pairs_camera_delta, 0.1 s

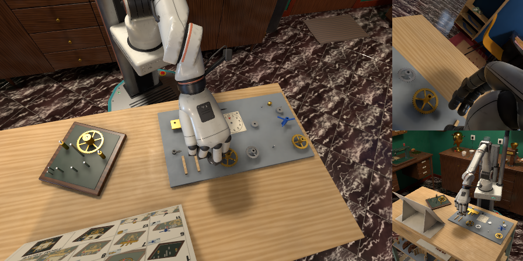R 36 42 621, -5 47 88, 44 80 -41, 28, tips 21 42 177, 33 91 178, 9 91 178, -14 57 94, -30 55 85. Base. Camera 661, 5 -49 -87

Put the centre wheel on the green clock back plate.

position x=+38 y=+7 z=+3 rotation rx=-1.1 ry=+3.5 rz=+5.2 grip=+1 thumb thumb_x=+0 thumb_y=+0 thumb_z=+0 index index_x=+0 index_y=+0 index_z=-1 middle middle_x=+0 middle_y=+0 middle_z=+0 ring ring_x=-1 ring_y=+0 ring_z=+0 little little_x=+1 little_y=+0 little_z=+0
